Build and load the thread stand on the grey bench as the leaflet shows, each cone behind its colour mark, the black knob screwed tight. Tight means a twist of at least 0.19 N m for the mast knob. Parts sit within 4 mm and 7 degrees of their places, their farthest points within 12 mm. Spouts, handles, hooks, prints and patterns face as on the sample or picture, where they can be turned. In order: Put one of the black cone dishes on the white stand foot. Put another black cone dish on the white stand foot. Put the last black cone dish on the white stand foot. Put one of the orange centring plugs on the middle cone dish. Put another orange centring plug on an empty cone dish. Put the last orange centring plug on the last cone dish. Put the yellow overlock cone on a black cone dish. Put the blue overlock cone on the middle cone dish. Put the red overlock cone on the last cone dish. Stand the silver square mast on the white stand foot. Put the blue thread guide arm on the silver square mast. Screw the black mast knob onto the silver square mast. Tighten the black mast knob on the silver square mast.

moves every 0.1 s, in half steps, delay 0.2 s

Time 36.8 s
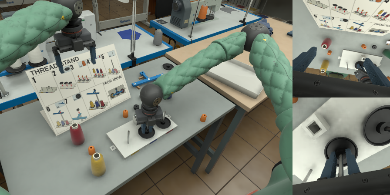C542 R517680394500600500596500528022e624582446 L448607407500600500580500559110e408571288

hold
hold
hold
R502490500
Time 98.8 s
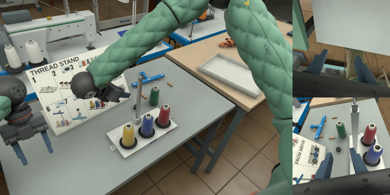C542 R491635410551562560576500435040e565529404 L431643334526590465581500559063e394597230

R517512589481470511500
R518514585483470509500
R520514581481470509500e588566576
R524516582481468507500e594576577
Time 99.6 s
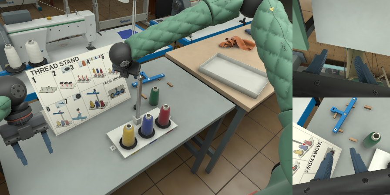C542 R496641447514584553597500475040e605544430 L431643334526590465581500559063e394597229

R528522580478470502500
R528524580478470502500e546554527
R530526578478470500500
R530526578480470500500
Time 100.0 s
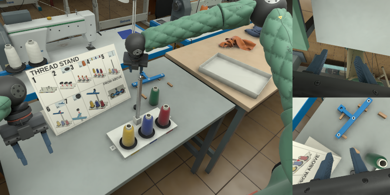C542 R502646464502591541600499497040e621554437 L431643334526590465581500559063e394598229

R530528574480470498500
R530530574480470496500
R530536574479468494500
R529540570479468494500
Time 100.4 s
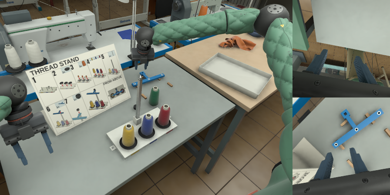C542 R508652480495596526598500519040e631564441 L431643334526590465581500559063e394598229

R529546566481470493500e473556516
R526550558483472493500
R519548541487476493500
R516546525489482493500
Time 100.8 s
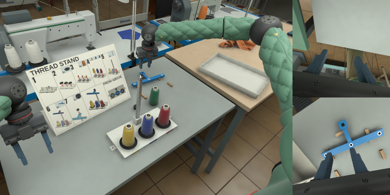C542 R514661496496599510591500541040e631575444 L431643334526590465581500559063e395597229

R509534511494488494500
R504520504496492498500
R502508500
hold
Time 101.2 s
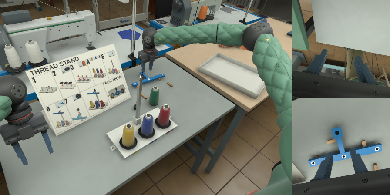C542 R517671502500600501585500553040e628583446 L431643334526590465581500559063e395597229

R502498498
hold
hold
hold
R502506498
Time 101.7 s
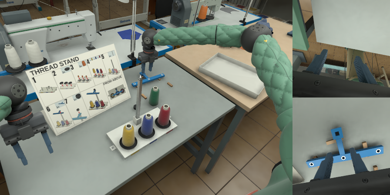C542 R517673502500600500584500554040e627584446 L431643334526590465581500559063e394597229

R502516498
R502530498
R502538500
R502536500e470520502
R502526500502500500500e472518502
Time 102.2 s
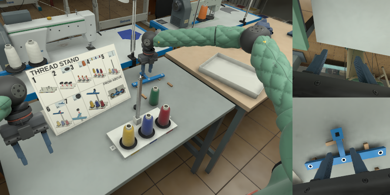C542 R517676502500600500584500554040e627586447 L431643334526590465581500559063e395597229

R502514498
R502510498
R502504500
hold
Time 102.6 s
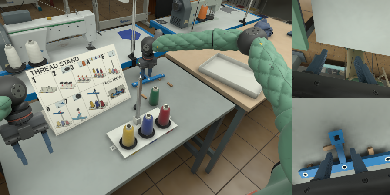C542 R516683502500600501584500554040e625588447 L431643334526590465581500559063e395598229

hold
hold
R504498500500500500460
hold
hold
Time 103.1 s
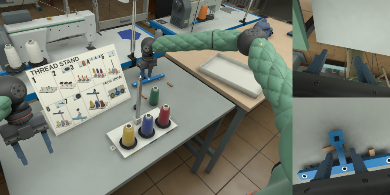C542 R516684502500600501584500554040e625588447 L431643334526590465581500559063e395598229

hold
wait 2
R502490498
R502478498
R502454496
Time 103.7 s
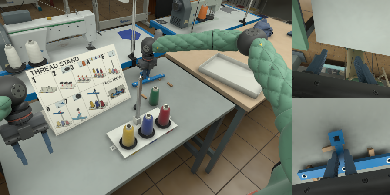C542 R517684502500600501584500554014e625588447 L431643334526590465581500559063e395598229

R501428490
R501408482e496466494
R500400474500498500500e497460492
R501398464e499460492
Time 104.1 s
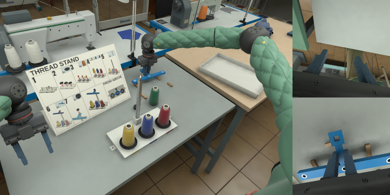C542 R516675501500600501584500554014e627585446 L431643334526590465581500559063e395598228

R501402456498498500500e501464492
R500404448e501460490
R502410442500498498500
R501416436500498500500
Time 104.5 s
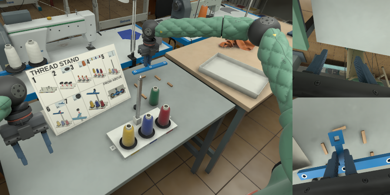C542 R516655494500600501583500555014e631574444 L431643334526590465581500559063e395598228

R501418428498498500500
R500422426498498500500
R500426422e497466488
R500428418500498500500e497464486
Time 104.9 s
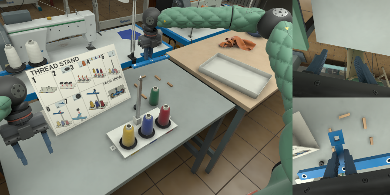C542 R515637481500600501582500557014e636565441 L431643334526590465581500559063e395598229

R500432416e495468488
R500438416498498500500e493472488
R499440410498498500500e493470488
R499448408e491474489
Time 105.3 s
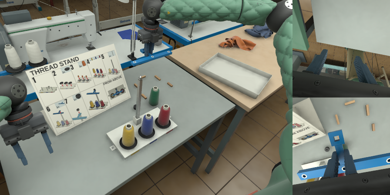C542 R515622464500600501582499558014e639556438 L431643334526590465581500559063e394598229

R499452404500498500500e489474489
R501460402e487476489
R500464400498498500500e485474489
R500472398498498500500e481478491
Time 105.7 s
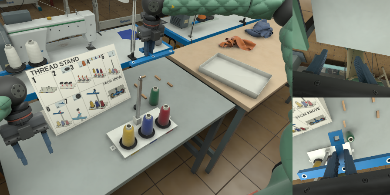C542 R514611444500600501581499559014e640549434 L431643334526590465581500559063e394598229

R500478396e477478490
R500488398498498500500e475482492
R500496398498496500500e471482492
R499504412
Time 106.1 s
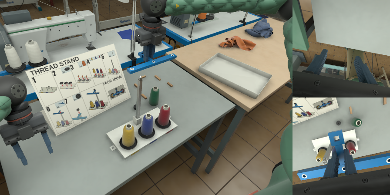C542 R513605422500600501580499560014e639543431 L431643334526590465581500559063e394598229

R501514430
R503520456
R502520476
R503512492
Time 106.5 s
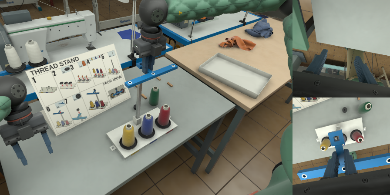C542 R512606404500600501579500561014e636539429 L431643334526590465581500559063e394597229

R504504498
hold
hold
hold
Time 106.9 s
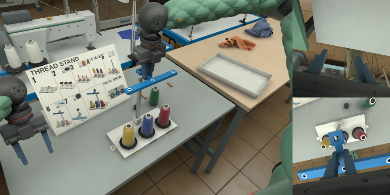C542 R512610401500600500579500561014e634540430 L431643334526590465581500559063e394597229

R502506500
R504514500502500500500
R504514500e486506503
R504510500e488504503
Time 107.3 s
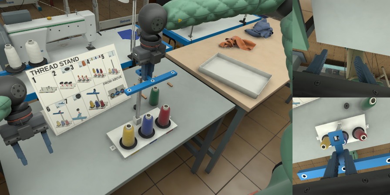C542 R512611401500600500579500561014e634540430 L431643334526590465581500559063e394597229

R504510500e488508505
R504510500
R502510500
R502508500
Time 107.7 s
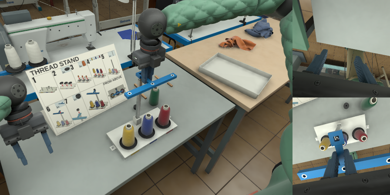C542 R512614401500600501579499561014e634540430 L431643334526590465581500559063e394597229

R504510500
R504510500
R504508498
R502506498
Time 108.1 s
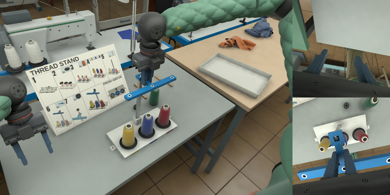C542 R512617401500600501579499561014e633541431 L431643334526590465581500559063e394598229

R502504500
hold
hold
R504500500500498500536
hold
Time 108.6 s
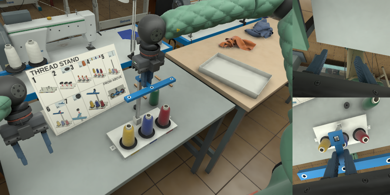C542 R512618401500600501579499561014e633542431 L431643334526590465581500559063e394598229

hold
hold
hold
hold
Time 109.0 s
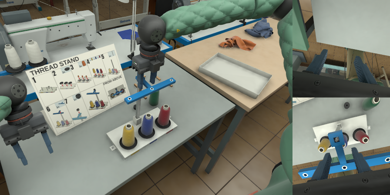C542 R512619401500600501579499562050e633542431 L431643334526590465581500559063e394598229

R504488500
R504476500
R501458508e496490494
R496436522498496500500e497486492
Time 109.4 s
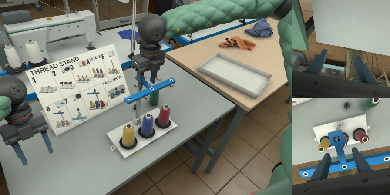C542 R512617401500600501579499562050e633542431 L431643334526590465581500559063e394598229

R491434545498492500500
R485452573500492500500
R481488590500490500500e481524515
R479520596500490500500e475534520
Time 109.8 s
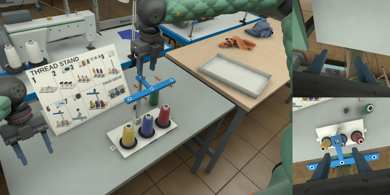C542 R510606407500600500576500564050e635539430 L431643334526590465581500559063e394598229

R482552584500490500500e474542524
R489576563502490500500e474550526
R493592545502490500500e474554526
R496600530502490502500e476552524
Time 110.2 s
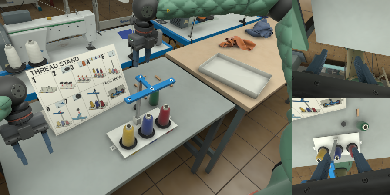C542 R506612426500600500572500570050e633545433 L431643334526590465581500559063e394598229

R498602524500488502500e476554524
R497606518500488500500e474556524
R499606514500490500500e472558522
R499604510500490502500e473556520
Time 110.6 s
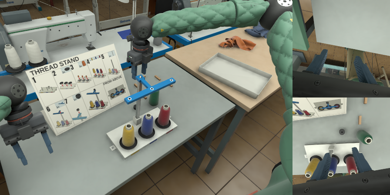C542 R505634433500600500566500575050e630555438 L431643334526590465581500559063e394598229

R502602506500490502500e471554518
R502602504500490500500e471556518
R502590502500492500500e469550514
R502578500500492500500
